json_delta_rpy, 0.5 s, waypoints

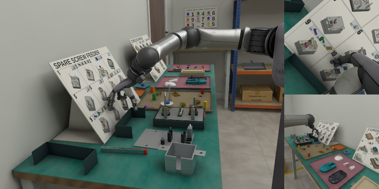R 638 -239 75, 0 0 -100, 77 -63 0, 81, tips 13 -8 104, 20 85 106, 5 88 106, -8 34 55. Base. Camera 880 512 369, -37 -88 -30, -91 41 -6

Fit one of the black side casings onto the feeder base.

{"arm": {"position": {"x": 0.4, "y": -2.1, "z": -22.2}, "rotation": {"roll": 0.0, "pitch": 0.1, "yaw": 0.0}, "grip": 0.40, "thumb": {"thumb_x": -0.7, "thumb_y": 28.8, "thumb_z": 0.9}, "index": {"index_x": -0.1, "index_y": -23.3, "index_z": -0.3}, "middle": {"middle_x": -0.1, "middle_y": -23.3, "middle_z": -0.2}, "ring": {"ring_x": 0.0, "ring_y": 0.0, "ring_z": 0.1}}, "base": {"forward": 0.0, "left": -0.1, "turn_left": 0.0}}
